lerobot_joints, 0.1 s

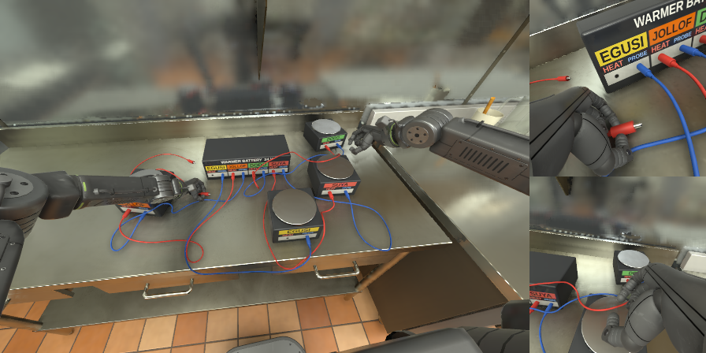R joints 100 81 -102 104 82 -39 58, 561 -357 210, 20 50 -84, 94 -34 2, 9, tips 14 24 91, 15 55 92, 5 37 63, -8 34 55, -18 33 49. L joints 93 28 -138 75 59 -6 90, 633 132 -3, -3 -40 -92, -100 7 0, 3, tips 15 -27 90, 16 -49 91, 5 -36 57, -8 -33 51, -17 -33 46. Torso joints 794. Base. Head -10 45. Camera 134 -16 567, 70 -12 -71, -17 -98 0
{"right_j1.pos": 99.9, "right_j2.pos": 80.6, "right_j3.pos": -101.5, "right_j4.pos": 103.7, "right_j5.pos": 82.0, "right_j6.pos": -39.4, "right_j7.pos": 58.0, "right_grip.pos": 11, "right_thumb_x.pos": 14.4, "right_thumb_y.pos": 24.3, "right_thumb_z.pos": 90.6, "right_index_x.pos": 14.5, "right_index_y.pos": 54.6, "right_index_z.pos": 91.7, "right_middle_x.pos": 5.5, "right_middle_y.pos": 36.8, "right_middle_z.pos": 62.6, "right_ring_x.pos": -8.3, "right_ring_y.pos": 34.1, "right_ring_z.pos": 55.3, "right_little_x.pos": -18.4, "right_little_y.pos": 33.4, "right_little_z.pos": 49.3, "left_j1.pos": 93.1, "left_j2.pos": 27.9, "left_j3.pos": -137.7, "left_j4.pos": 75.1, "left_j5.pos": 58.7, "left_j6.pos": -5.7, "left_j7.pos": 90.5, "left_grip.pos": 4, "left_thumb_x.pos": 15.3, "left_thumb_y.pos": -27.0, "left_thumb_z.pos": 89.7, "left_index_x.pos": 15.6, "left_index_y.pos": -48.7, "left_index_z.pos": 91.0, "left_middle_x.pos": 5.2, "left_middle_y.pos": -36.3, "left_middle_z.pos": 56.5, "left_ring_x.pos": -8.2, "left_ring_y.pos": -33.5, "left_ring_z.pos": 51.1, "left_little_x.pos": -17.3, "left_little_y.pos": -33.4, "left_little_z.pos": 45.7, "t1.pos": 793.9, "forward.pos": 0.0, "left.pos": 0.0, "turn_left.pos": 0.0, "pan.pos": -10.0, "tilt.pos": 44.9}

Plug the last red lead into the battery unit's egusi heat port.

{"right_j1.pos": 99.9, "right_j2.pos": 80.6, "right_j3.pos": -101.5, "right_j4.pos": 103.7, "right_j5.pos": 82.0, "right_j6.pos": -39.4, "right_j7.pos": 58.0, "right_grip.pos": 11, "right_thumb_x.pos": 14.5, "right_thumb_y.pos": 24.0, "right_thumb_z.pos": 90.0, "right_index_x.pos": 14.2, "right_index_y.pos": 54.3, "right_index_z.pos": 91.6, "right_middle_x.pos": 5.5, "right_middle_y.pos": 36.9, "right_middle_z.pos": 62.8, "right_ring_x.pos": -8.3, "right_ring_y.pos": 34.1, "right_ring_z.pos": 55.4, "right_little_x.pos": -18.3, "right_little_y.pos": 33.6, "right_little_z.pos": 48.8, "left_j1.pos": 94.7, "left_j2.pos": 28.0, "left_j3.pos": -138.5, "left_j4.pos": 76.3, "left_j5.pos": 59.5, "left_j6.pos": -5.8, "left_j7.pos": 90.6, "left_grip.pos": 0, "left_thumb_x.pos": 15.3, "left_thumb_y.pos": -33.5, "left_thumb_z.pos": 87.6, "left_index_x.pos": 16.6, "left_index_y.pos": -42.3, "left_index_z.pos": 88.5, "left_middle_x.pos": 5.2, "left_middle_y.pos": -36.2, "left_middle_z.pos": 54.8, "left_ring_x.pos": -8.2, "left_ring_y.pos": -33.5, "left_ring_z.pos": 49.1, "left_little_x.pos": -17.0, "left_little_y.pos": -33.3, "left_little_z.pos": 44.8, "t1.pos": 793.9, "forward.pos": 0.0, "left.pos": 0.1, "turn_left.pos": 0.0, "pan.pos": -10.0, "tilt.pos": 44.9}
